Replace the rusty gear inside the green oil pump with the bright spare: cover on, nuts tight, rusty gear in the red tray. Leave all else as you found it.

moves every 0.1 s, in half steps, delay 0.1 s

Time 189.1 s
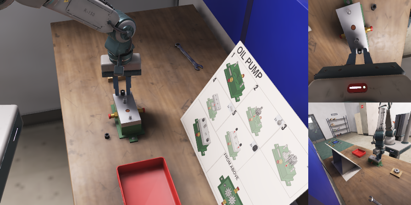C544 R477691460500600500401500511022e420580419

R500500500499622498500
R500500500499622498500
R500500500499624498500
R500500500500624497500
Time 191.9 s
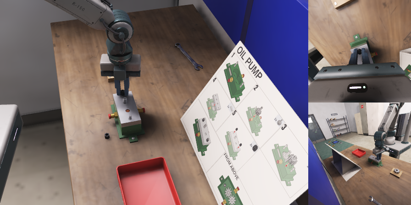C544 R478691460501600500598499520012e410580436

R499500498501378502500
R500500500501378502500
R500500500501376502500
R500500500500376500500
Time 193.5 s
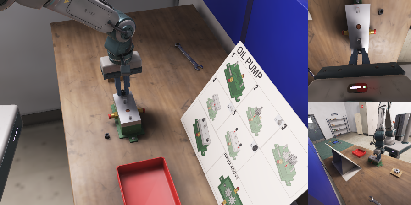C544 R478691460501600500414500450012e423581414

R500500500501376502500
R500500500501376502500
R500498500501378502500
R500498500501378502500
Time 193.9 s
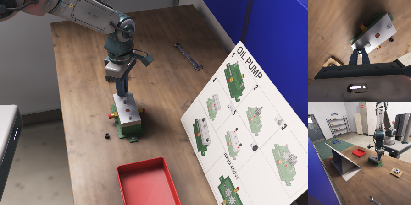C544 R478691460500600500483500401012e427583407

R500498500500382500500
R500498500500402500500
R500498500500428500500
R499496498500460503500
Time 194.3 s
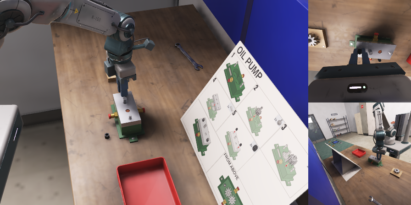C544 R478690460501600500555500417012e430585402

R497494500
R500494500
hold
hold
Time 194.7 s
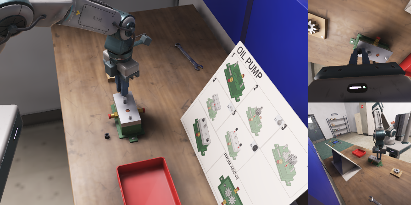C544 R478689460500600500564500423012e430585401

hold
R500492500500520500500
R494484499499540498500
R472472493500560497500
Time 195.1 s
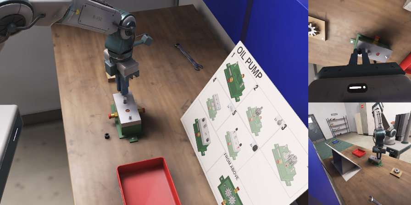C544 R477688460500600500553500415012e429584402

R443474487500570497500
R423516480500578500500
R419568481500576500500
R444596484498566501500
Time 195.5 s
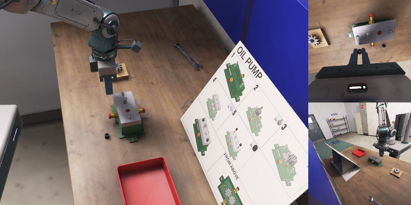C544 R464691457501600500504500400012e419577405

R471590491500552500500
R490566497500530500500
R497538500500512500500
R500514500
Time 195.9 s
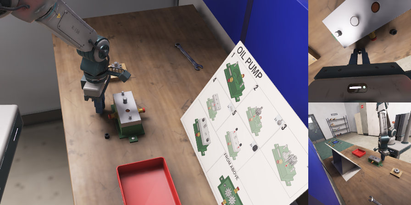C544 R460706456500600500480500402012e424581410

R500504500
hold
hold
R500500500500500500510
hold
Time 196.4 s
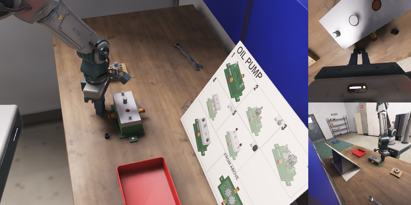C544 R460706456500600500480500402013e424581410

hold
hold
R500492500500510500500
R500480500500526500500
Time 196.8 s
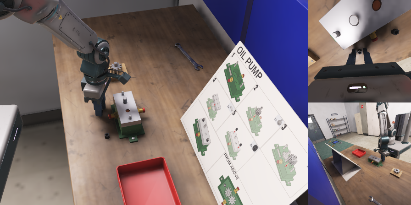C544 R460706456500600500477500403022e424581410

R503456498500544500500
R511428494500560500500
R528410487500572500540
R552408479500574500540
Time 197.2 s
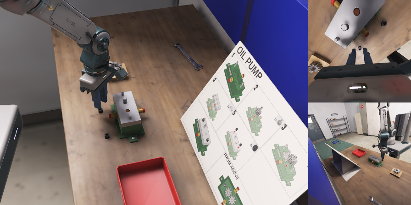C544 R462693455500600500442500419037e415576409

R573430471500574500537
R585462464500574500500
R576492468499568498500
R550512480499556498500
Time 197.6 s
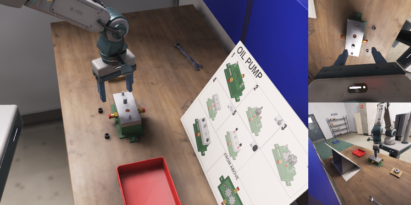C544 R478683448500600500409500458074e416576408

R523516491500536500500
R506510495500518500500
hold
hold
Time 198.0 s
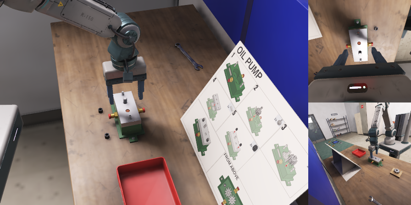C544 R481685447500600500403500475074e418578409

R500522503
R501546502500500500500
R501554502
R500544500
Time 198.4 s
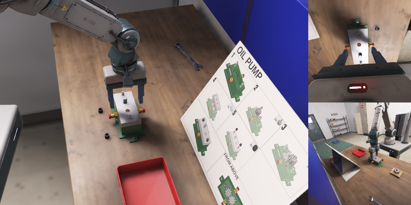C544 R481693447500600500403500475074e422580410

R497526500
R500510500
hold
R500498500500500500460
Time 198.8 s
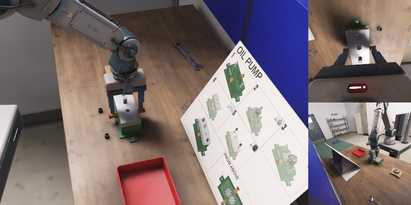C544 R481696447500600500403500475074e424581410

R500500500500500500460
R500500500500500500460
R500500500500500500490
R500500500500500500490
R500500500500500500490
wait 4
R500484500
R500466500
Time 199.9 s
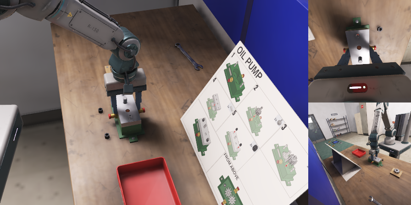C544 R481696447500600500403500475058e423581410

R500450500
R502444503
R517454522e492496513
R534470549
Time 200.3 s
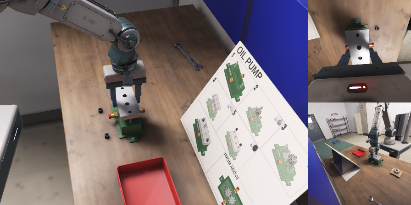C544 R481686448500600500403500475058e419578410

R556496583
R571518602
R570548605
R562572594
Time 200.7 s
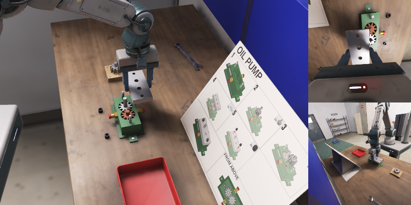C544 R493687465499600500403499475058e432589421

R542584563
R523580535
R508558511500500497500
R501534502
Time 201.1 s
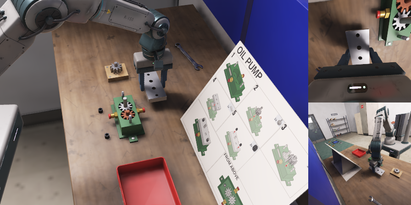C544 R501703477500600500403500475058e441602428

R499514498
hold
hold
R500502500500500500516
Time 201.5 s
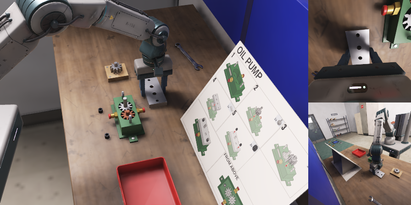C544 R501706477500600500403500475058e442602429

hold
hold
hold
R500490500
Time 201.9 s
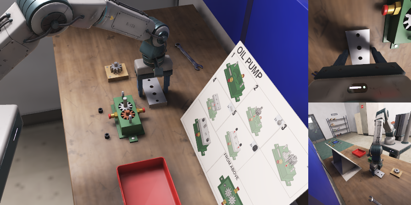C544 R501706477500600500403500475074e442602429

R500474500
R498448494502486496500
R492426483502460489500
R481416461502430479500
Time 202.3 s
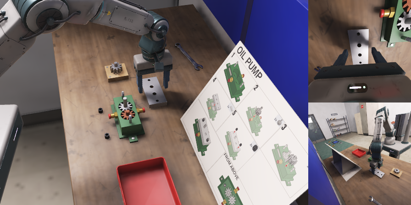C544 R500697476504600501407504464074e438597425

R468420437500406470500
R457436415497394465460
R449456404491390462460
R447476405483392460460
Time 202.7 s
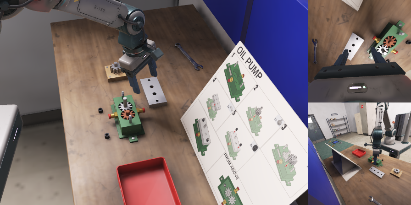C544 R492684460525596509456520412041e420579408

R449490408475394456479
R460502425475404459500
R473512450475422463500
R487514475482448476500
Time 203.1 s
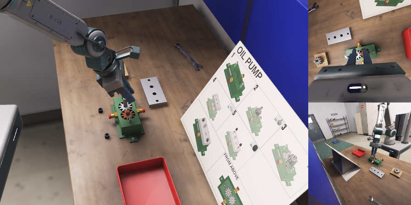C544 R484683444545588516525506403020e404570401

R494508495490474490500
R499502498498494497500
R502500499
hold
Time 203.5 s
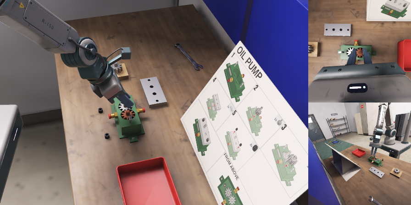C544 R483684444548586518536500407020e403570402

hold
hold
R501510502
R501522502
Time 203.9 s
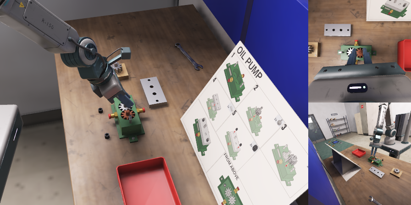C544 R484685444548586518535500406020e403570403

R500534500
R500540500
R500538500
R500530500
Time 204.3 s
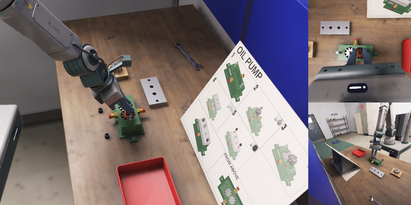C544 R484692444547586518535500407020e407572411

R499516498
hold
hold
R502500499500500500480
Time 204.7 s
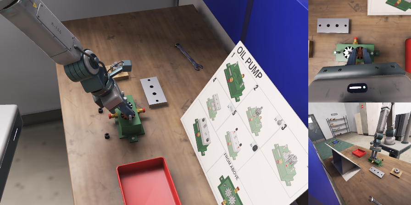C544 R484694444547586518535500406020e407573416

hold
hold
hold
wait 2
R500486500
